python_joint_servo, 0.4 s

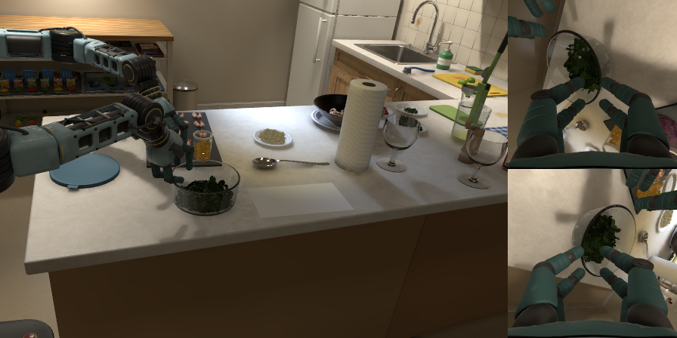R joints 84 41 -83 83 89 -59 -7, 626 -127 1043, 37 41 -84, 57 62 55, 22, tips 19 -19 131, 19 19 131, -19 19 131, -19 -19 131. L joints 85 25 -87 78 80 -57 9, 626 14 1039, 39 -39 -83, -59 59 -56, 21, tips 19 19 131, 19 -19 131, -19 -19 131, -19 18 131. Torso joints 754. Base. Camera 548 -1076 1570, 24 85 -47, 97 -22 9
right.servo_j([1.457, 0.719, -1.447, 1.447, 1.551, -1.030, -0.127])
right.gripper.move(0.022)
right.move_thumb(0.019, -0.019, 0.131)
right.move_index(0.019, 0.019, 0.131)
right.move_middle(-0.019, 0.019, 0.131)
right.move_ring(-0.019, -0.019, 0.131)
left.servo_j([1.491, 0.438, -1.512, 1.364, 1.403, -0.994, 0.165])
left.gripper.move(0.021)
left.move_thumb(0.019, 0.019, 0.131)
left.move_index(0.019, -0.019, 0.131)
left.move_middle(-0.019, -0.019, 0.131)
left.move_ring(-0.019, 0.018, 0.131)
torso.move(0.754)
base.move(0.000, 0.000, 0.000)

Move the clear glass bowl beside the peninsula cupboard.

right.servo_j([1.439, 0.733, -1.480, 1.457, 1.523, -0.953, -0.086])
right.gripper.move(0.021)
right.move_thumb(0.019, -0.018, 0.131)
left.servo_j([1.467, 0.424, -1.521, 1.348, 1.374, -0.949, 0.168])
left.move_ring(-0.019, 0.019, 0.131)
torso.move(0.753)
